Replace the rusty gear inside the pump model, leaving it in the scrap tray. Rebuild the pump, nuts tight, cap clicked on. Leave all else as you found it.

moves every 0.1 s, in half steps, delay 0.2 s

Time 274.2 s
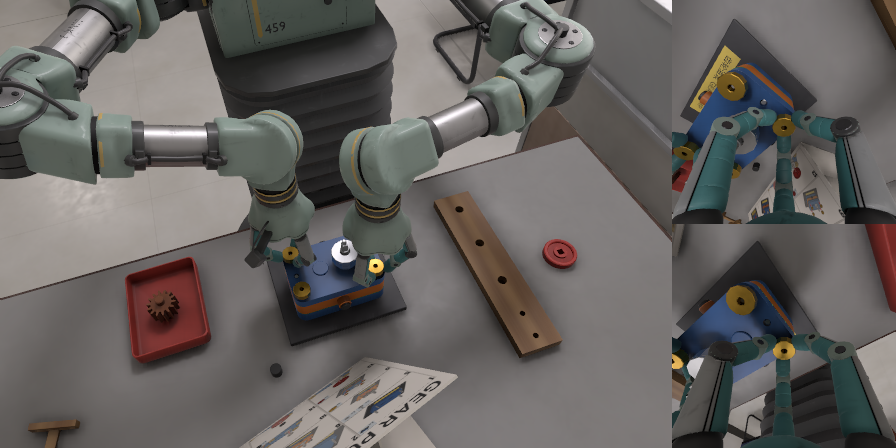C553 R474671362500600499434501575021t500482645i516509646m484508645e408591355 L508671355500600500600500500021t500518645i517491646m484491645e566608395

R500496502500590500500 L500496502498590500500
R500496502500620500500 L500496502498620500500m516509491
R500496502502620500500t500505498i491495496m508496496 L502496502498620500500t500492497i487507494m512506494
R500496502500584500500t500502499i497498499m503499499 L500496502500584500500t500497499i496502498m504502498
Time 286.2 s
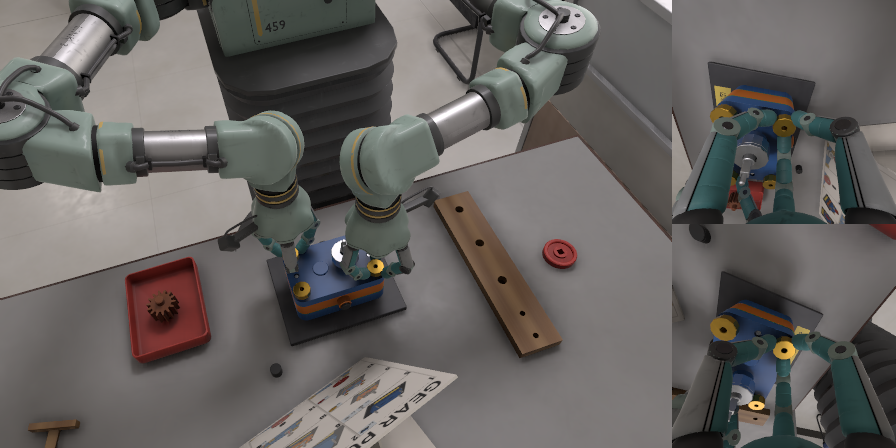C553 R475671362500600500493500600021t500482645i517509646m484508645e407596355 L508671355500600499580500440021t500518645i516491646m483491645e566602394

R500498502500412500500e510472500 L500496502500412500500t500501500
R500498502498380500500 L500498502500380500500
R500498502498378500500t500497501i501500500m502500500 L501500504500378500500t500499501i501499501m502501501
R501496504500416500500t500502499i494497498m506498498 L501498504500416500500t500499500i497501499m503502499
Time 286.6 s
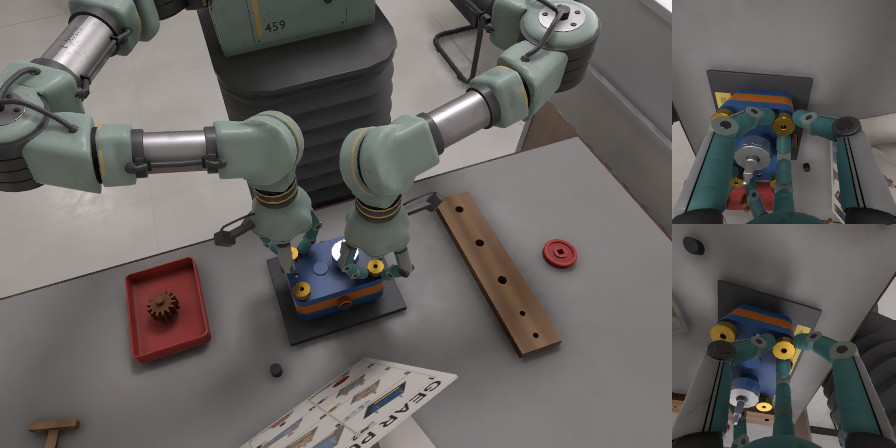C553 R474671362500600500485500599025t500480645i518511646m482509646e407595355 L508671354500600499584500446025t500520645i519490646m482489646e566603394

R501496504500468502500t500509497i487493494m513494494 L501498504500468500500t500493497i489506495m510506495
R500498502500538500500t500514494i482489490m518491490 L500498502500536500500t500488494i482510491m516509491
R500498502500590500500t500509496i486492492m515493492 L500496502500588500500t500490496i486508493m513508493
R500496502500620500500m514494493 L500496502498620500500t500494497i490506495m510505495
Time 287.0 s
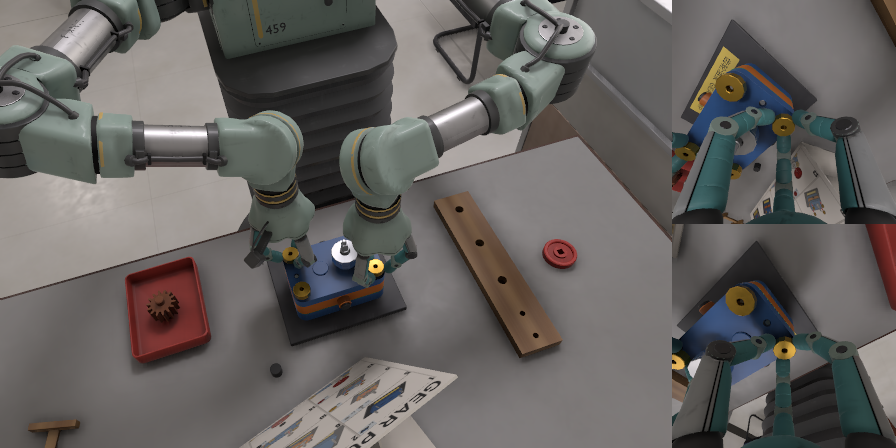C553 R474671362500600500435501576022t500481645i517510646m483508645e408591355 L508671355500600500600500499023t500519645i518490646m483490646e566607394

R498496502500620500500t500506497i489494495m510495495 L500496502498622500500t500495498i492505496m508504496
R498496502500584500500t500502499i496498498m504498498 L500496502500584500500t500498499i497502499m503501499
R498496502500532500500t500499500i501500500m499500500 L500496502500532500500t500501500i501500500m499500500
R500498502500464500500t500499500i501501500m499501500 L500496502500464500500i501500500m499499500
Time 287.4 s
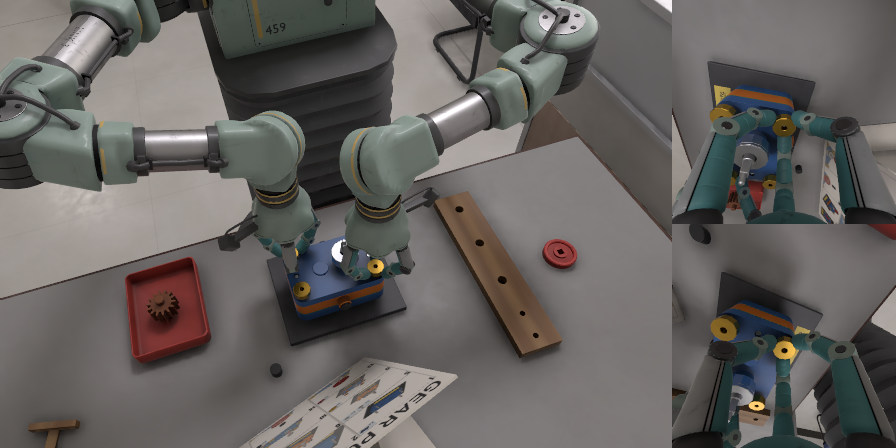C553 R475671362500600500493500600020t500482645i517509645m484508645e407596355 L508672355500600499580500440021t500518645i516491645m484491645e566603394

R500498502500412500500 L500496502500412500500
R501498504500380500500 L500498502500380500500
R500496502498378500500t500497501i501500500m500502500e510464500 L500498502500378500500t500501501
R501496504498416500500t500503499i494496497m506498498 L501498504500416500500t500496499i493503498m506503498e498532502
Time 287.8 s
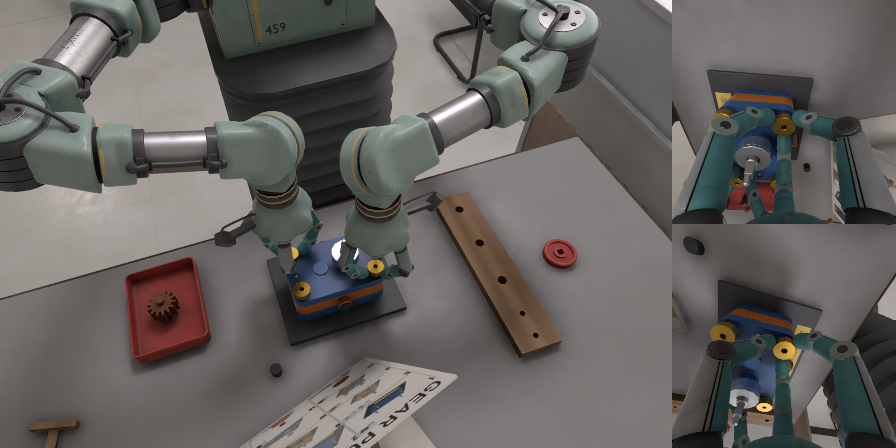C553 R474671362500600500485500599025t500480645i518511646m482509646e407595355 L508671355500600499584500446025t500520645i518490646m482490646e566603394

R500496502500468500500t500509497i487493494m513494494 L501496504500468500500t500490496i487507494m513507494
R500498502500536500500t500513494i482490491m518491491 L501500504500536500500t500489495i484508492m514508493
R500498502500588500500t500509496i486492493m514493493 L500498502500590500500t500493497i488505494m510506495
R500498502500620500500 L500498502498620500500i489505495
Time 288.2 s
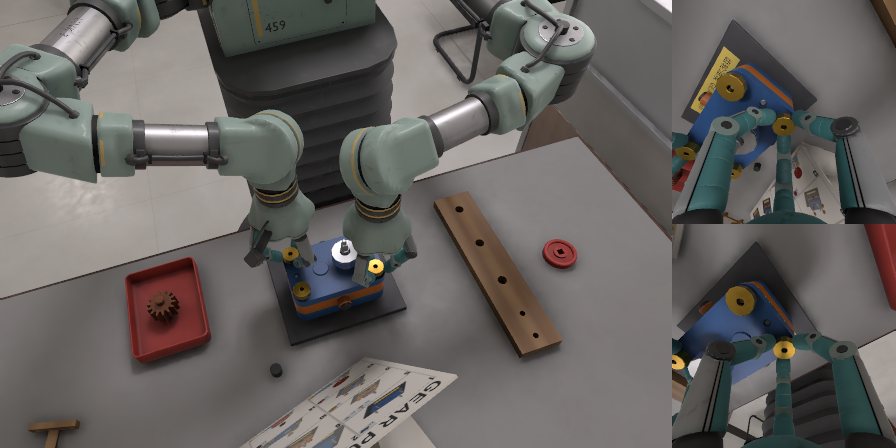C553 R474671362500600499435501576022t500481645i517509645m483508645e408590355 L508671355500600500600500499022t500518645i517491646m484490645e566608395

R500498502500622500500t500506497i489494495m510495495 L500498502498622500500t500495498i492504496m508504496
R500498502500584500500t500502499i496499499m503498499 L500498502500584500500t500498499i497502499m503501499
R498498502500534500500t500499500i500501500m499500500 L500498502500532500500t500501500i501500500m500499500
R498498502500464500500m499500500 L500498502500464500500i501500500m500499500
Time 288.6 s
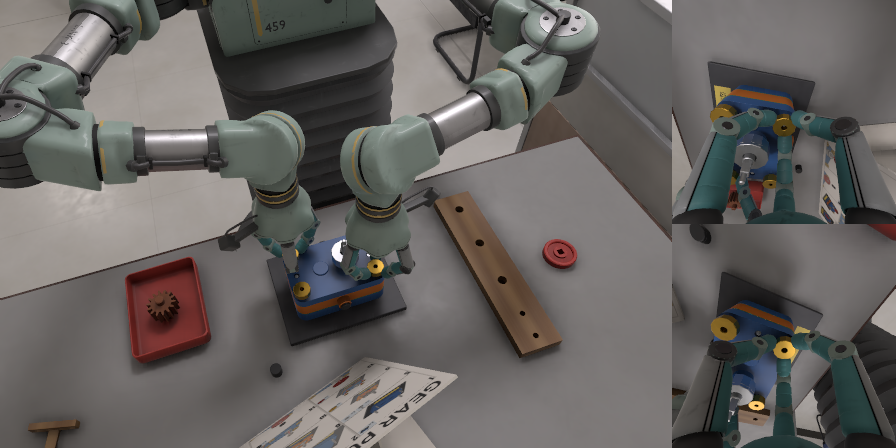C553 R475671362500600499493500600020t500482645i517508645m485509645e407595355 L508671355500600499580500440021t500518645i516491645m483492645e566603394

R498498502500412500500 L500498502500412500500
R500498502500380500500 L500498502500380500500
R500498502500378500500t500498501i499500500m502501500 L500498502500378500500t500501500i499499500
R502496502500416500500t500504499i492495497m509497497 L500498502500416500500t500496499i493503498m506504498
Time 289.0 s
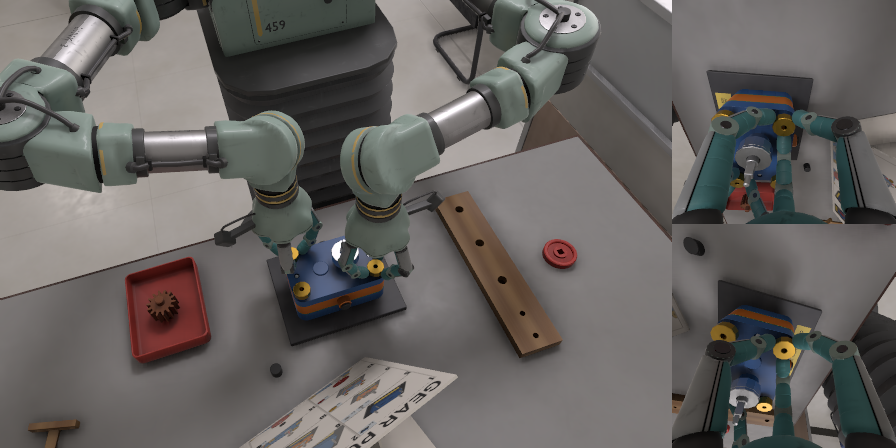C553 R474671362500600500485500599024t500480645i518510646m482509646e407595355 L508671355500600499584500446024t500519645i518491646m482489645e566604394

R501496504498468500500t500510496i485492493m515493493 L500498502500468500500t500490496i487507494m512507494
R501496504498536500500e502506500 L500496502500536500500t500489495i485508492m514508493
R500496502500588500500t500507497i489494494m511495494 L500496502500588500500t500493497i488505494m510506495
R500496502502620498500 L500496502498620500500
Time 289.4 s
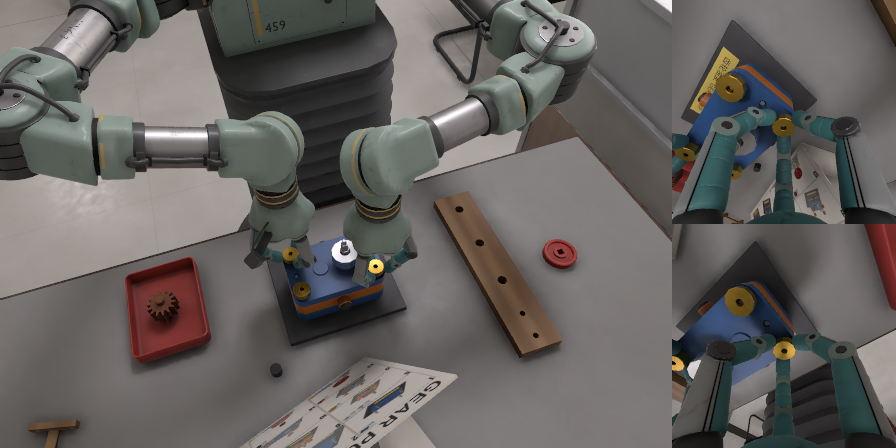C553 R474671362500600500435500576021t500481645i516509645m484508645e408591355 L508671355500600500600500499021t500518645i517492646m484490645e566607394

R500496502500622498500i488495494 L500496502498622500500i490505495
R500496502500584500500i487496494m510493495 L500496502500584500500
R500496502500542500500i486499494m509490494 L498496502500540500500i490506495m511504495
Rt500508496i483500493m510488493 Lt500492497i490508495m513504495
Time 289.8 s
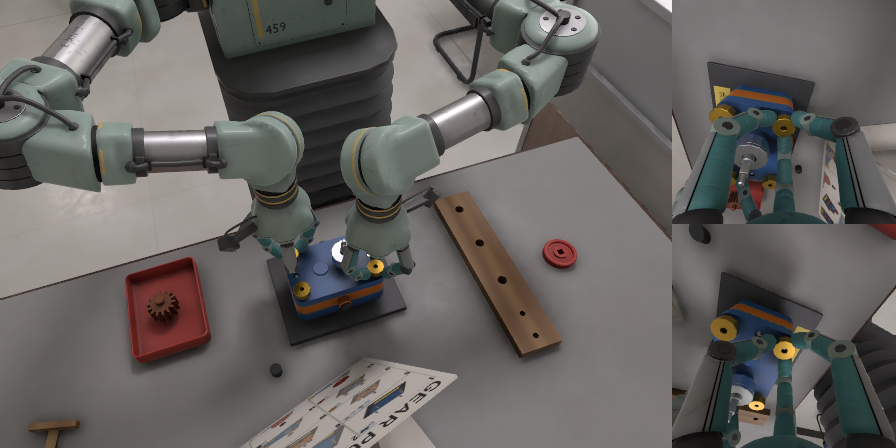C553 R474671362500600500493500600021t500481645i518506645m486511645e406596355 L508671355500600499580500440021t500518645i515491645m483492645e566603394

Rt500509496i481499492m511486492 Lt500491496i489510493m515504493
Rt500510495i480500491m512485491 Lt500489495i487511492m516505492
Rt500507497i487496494m510490494 Lt500491496i489509494m513504494
Rt500502499i495500498m503496498 Lt500497498i496503498m504501498
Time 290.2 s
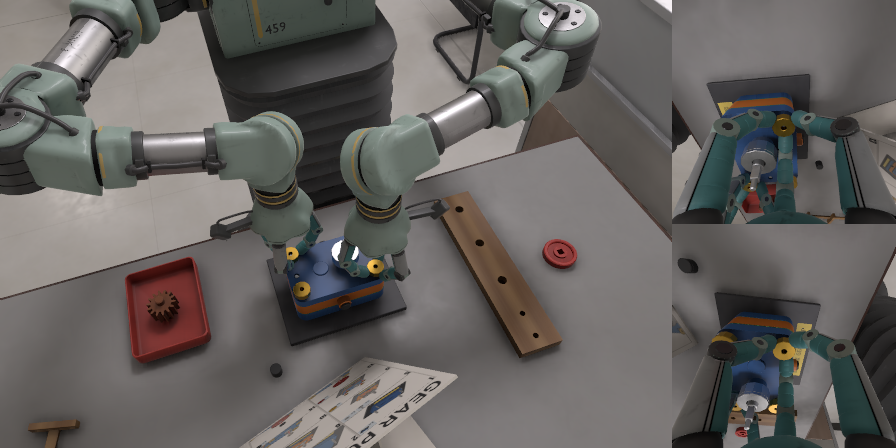C553 R474671362500600500511500599020t500482645i517505645m486511645e406597355 L508671355500600499568500427021t500518645i515490645m483493645e566602394

R502496502500492500500t500499500i501500500m500501500 L500496502500494500500t500501500i500499500m499499500
R502496502500454500500t500499500i501501500m499501500 L500496502500454500500t500502500i501499500m498499500
R501496504498410500500e512470500 L500496502500410500500t500501500m499499500
R501498504498380500500 L501498504500380500500
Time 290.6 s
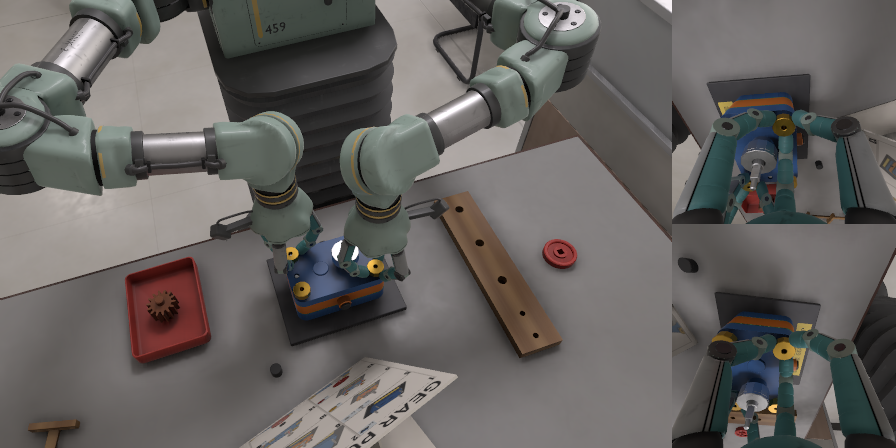C553 R474671362500600500510500600022t500481645i519505645m485512645e406597355 L508671355500600499569500427022t500519645i516490646m482493645e566602394

R501498504498378502500t500500501i496503500m501496500 L501498504500380500500t500498501i501500501m502498502
R500498502500416502500t500508497i486497495m511490494 L503498504500416500500m502499502
R500496502500468500500t500516493i478489488m520486488 L502498502500468500500t500498499i496503498m504501499
R500498502500536500500t500515492i478488487m520488487 L500498502500536500500t500490495i485509492m513507492
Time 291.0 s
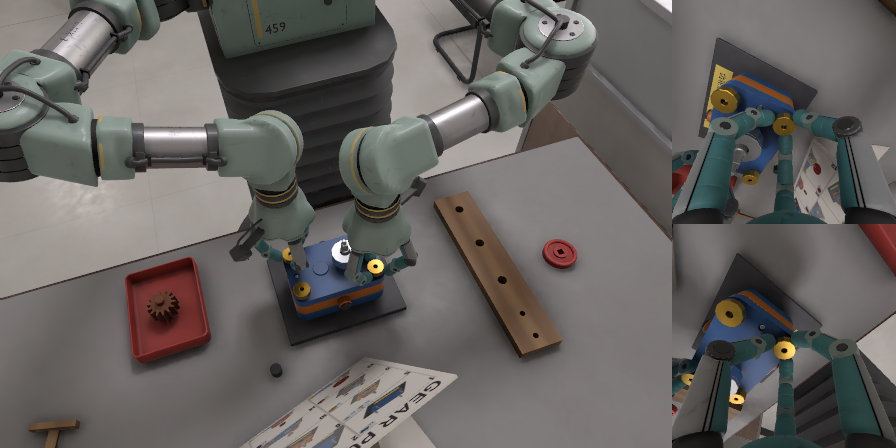C553 R474671362500600499448501585024t500480645i519508645m484512645e408591355 L508671355500600499599500483025t500520646i518489646m481491646e566606394

R500496502500590500500t500515492i479487486m522488486 L500498502500590500500i485509492m513507492
R502496502500620500500t500516491i478487485m522487485 L500496502500620500500t500489495i485509492m514507492
R500496502500622498500t500514493i479490487m517485488 L501496504500622500500t500489495i486511492m516505492
R498496502500586500500t500516491i475491485m517482486 L500496502498584500500i486514491m519503491
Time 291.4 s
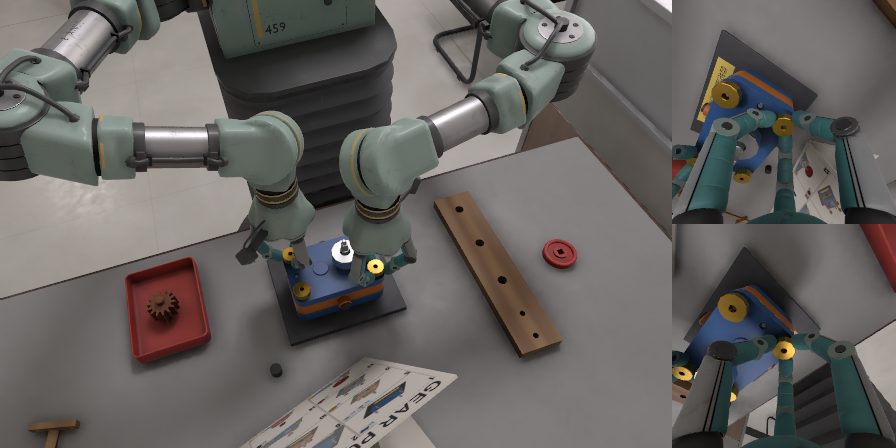C553 R474671362500600500454500589020t500482645i517507645m487512645e408592355 L508672355500600500597500475020t500518645i515489645m483493645e566605394

R498496502500542500500i473493485m514480487 Lt500487493i486518489m523502489
Ri473494485m513479487 Lt500485492i485520487m526502487
Ri472495485 L501496504500502500500t500484492i484522486m527502486
Rm512478487
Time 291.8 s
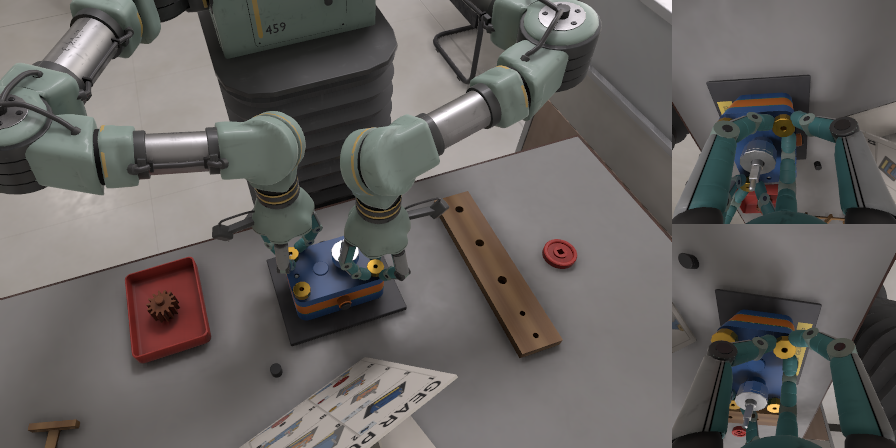C553 R475671362500600499510501600020t500482645i519504645m491514644e407597355 L508672355500600499569500427020t500517645i512487645m482496645e566602394

Li484523486m527501486
Rt500512494i480493489m512485490 Lt500488494i485515489m521504490
Rt500504498i492499497m504494497 Lt500496498i496506497m507500497
Rt500499500i501500500m499500500 Lt500501500i501500500m499500500
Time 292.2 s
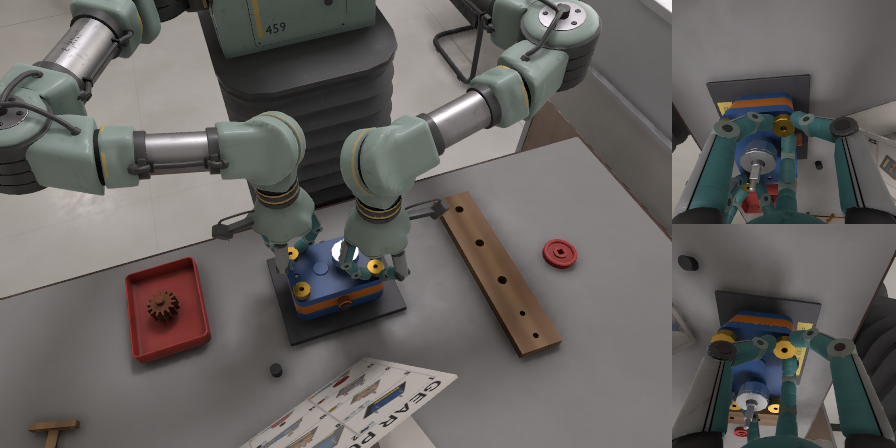C553 R475671362500600499510501600020t500482645i519504645m490514644e407597355 L508672355500600499568500427019t500517645i512487645m482496645e566602394

Rt500498500i501501500m498501500 Lt500502500i502499500m498499500
R498494502t500498500i501502500m498501500 L500492502t500500499i501500500m501499500
R498478502 L500478502t500501500i501500500m500499500
R499460496t500497502i499507502m493495502 L502456502t500506500i506498500m496495500
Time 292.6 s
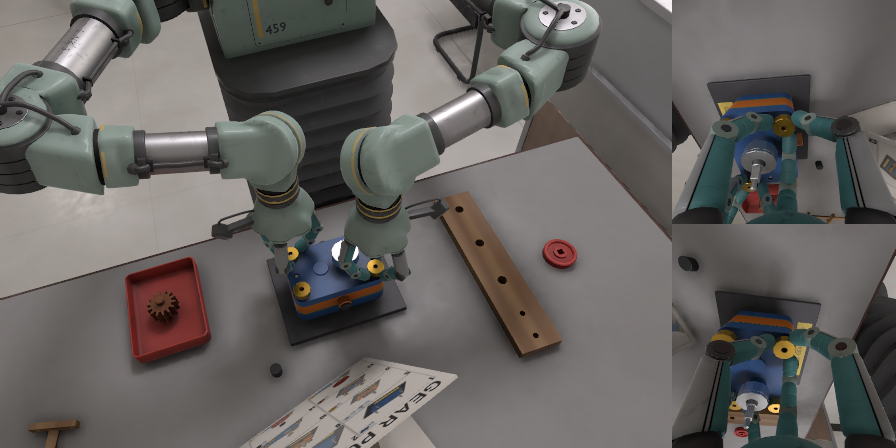C553 R475671362500600499510501599024t500480645i521504645m489516645e407597355 L508671355500600499568500427024t500519645i513486645m479497645e566601394

R495448468500502500500t500502500i493503499m499491499 L509424505500498500500t500519501i518494501m486487501
R491448433500506500500t500507497i487498495m506490496 L526406508500496500500t500520501i520493501m485485501
R485466393500510500500t500500501i501501500m496500501 L570432517500490500500t500515501i516495501
R483490369500512500500t500497502 L616478526500482500500
